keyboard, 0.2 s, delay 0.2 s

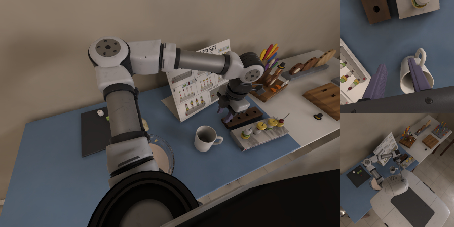R 217 452 343, 0 100 1, 34 1 -94, 38. Base. Head -22 52. Camera 606, 0 79 61, 100 0 0

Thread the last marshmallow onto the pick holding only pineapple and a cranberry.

> a54 f7 w10
